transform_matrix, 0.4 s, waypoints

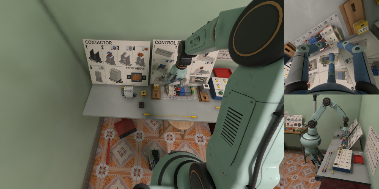R 471 25 103, 0 0 -100, 87 50 0, 34, tips 0 -26 147, 21 12 146, -21 12 146. Base. Camera 39 213 673, 51 2 -86, 4 -100 0
matrix: -0.497 0.868 -0.001 0.471 0.868 0.497 -0.003 0.025 -0.002 -0.002 -1.000 0.103; gripper: 0.034; thumb: 0.000 -0.026 0.147; index: 0.021 0.012 0.146; middle: -0.021 0.012 0.146
base: 0.000 0.000 0.000

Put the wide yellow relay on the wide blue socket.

matrix: -0.906 0.424 -0.007 0.477 0.424 0.906 0.001 0.078 0.007 -0.002 -1.000 0.102; gripper: 0.045; thumb: 0.000 -0.030 0.147; index: 0.026 0.015 0.147; middle: -0.027 0.016 0.146
